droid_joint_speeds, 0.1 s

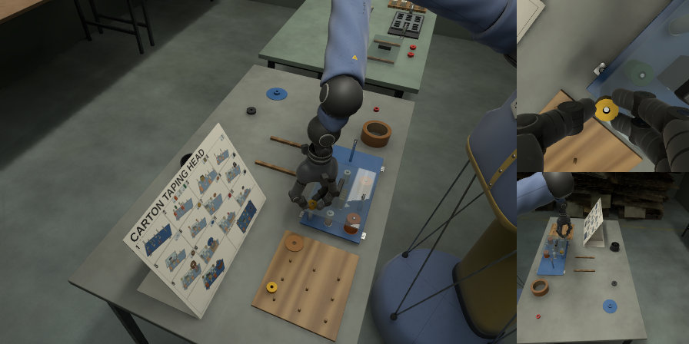R joints 114 8 -117 108 -61 16 -13, 659 102 100, 0 0 -100, -93 -36 0, 16, tips 0 -19 176, 15 19 178, -15 20 178. Torso joints 647. Base. Camera 760 756 903, 5 -69 -73, -100 -8 0

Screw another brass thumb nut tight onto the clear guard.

[-0.12, 0.04, 0.12, -0.02, -0.15, -0.07, 1.84, 0.99, 0.000, 0.000, 0.000, 0.000, 0.000, 0.000, 0.000, 0.000, 0.000, 0.003, 0.000, 0.000, 0.00]
